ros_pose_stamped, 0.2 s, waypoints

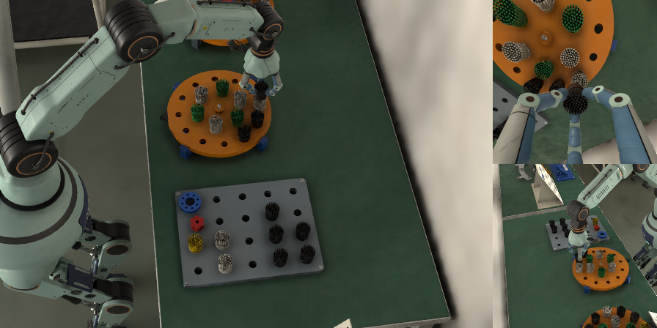R 544 209 149, 1 0 -100, 94 35 1, 27, tips 0 -19 146, 18 11 146, -21 12 146. Base. Camera 310 -954 1649, 9 52 -85, 99 -13 3
pose: {position: {x: 0.5436, y: 0.2086, z: 0.1488}, orientation: {x: 0.568, y: 0.823, z: 0.003, w: 0.002}}
gripper: {position: 0.0272}
thumb: {thumb_x: 0.0000, thumb_y: -0.0194, thumb_z: 0.1455}
index: {index_x: 0.0184, index_y: 0.0112, index_z: 0.1457}
middle: {middle_x: -0.0207, middle_y: 0.0120, middle_z: 0.1457}
base: {forward: 0.0000, left: 0.0000, turn_left: 0.000}

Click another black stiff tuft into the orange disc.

pose: {position: {x: 0.5333, y: 0.2753, z: 0.1432}, orientation: {x: 0.608, y: 0.794, z: 0.004, w: 0.001}}
gripper: {position: 0.0128}
thumb: {thumb_x: 0.0000, thumb_y: 0.0074, thumb_z: 0.1295}
index: {index_x: -0.0156, index_y: -0.0099, index_z: 0.1197}
middle: {middle_x: 0.0146, middle_y: -0.0087, middle_z: 0.1195}
base: {forward: -0.0004, left: 0.0001, turn_left: 0.000}
